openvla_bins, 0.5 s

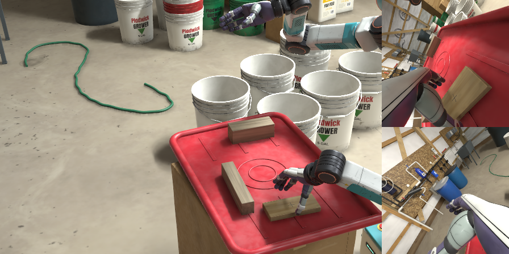R 137 -338 1779, -73 53 -43, -60 -20 78, 93, tips 15 -10 122, 21 103 119, 4 105 123, -13 105 119, -28 101 98. L 301 214 1666, -32 83 45, 23 53 -82, 93, tips 16 7 122, 21 -100 120, 4 -102 123, -12 -102 120, -28 -100 100. Camera 1716, -5 -85 -52

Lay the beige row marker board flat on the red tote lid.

128 128 128 128 128 128 255 128 128 128 128 128 128 128 128 128 128 128 128 128 128 128 129 148 141 128 128 128 254 128 128 128 128 128 128 128 128 128 128 128 128 128 128 128
